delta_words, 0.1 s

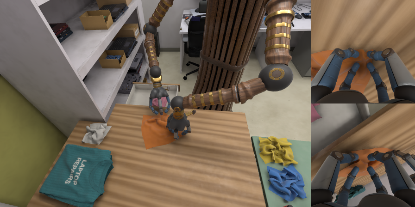R -60 880 707, 5 83 -56, 8 -56 -82, 46, tips 0 -33 179, 32 0 179, 0 32 179, -32 0 178. L 47 901 539, -1 100 0, 95 0 -33, 40, tips 0 29 179, 30 0 179, 0 -30 179, -30 0 179. Base. Camera 1699, -8 74 66, 99 11 0

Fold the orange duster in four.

R right 0 open 1i500500500m500500500r500500500 L right 1 down 4 away 1 tipaway 0 close 16t500492500i492500500m500509500r509500500 B500500500
